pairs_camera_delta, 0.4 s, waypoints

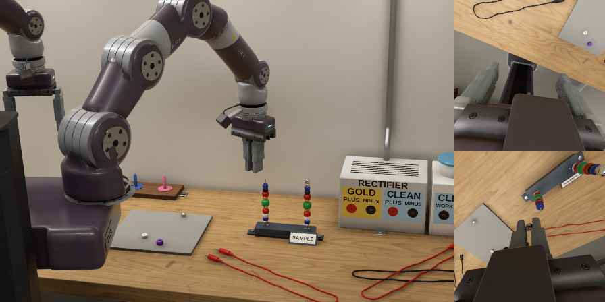R 64 34 1779, 3 94 34, 77 20 -61, 11. L -419 -57 1668, 3 94 34, 100 -2 -2, 94. Base. Camera 823, -3 -94 -34

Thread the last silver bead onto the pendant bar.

R: position x=+27 y=+1 z=-4 rotation rx=+0.0 ry=+0.6 rz=-0.2 grip=-3 | L: position x=-1 y=+0 z=-1 | base forward=+0 left=+0 turn_left=+0.0
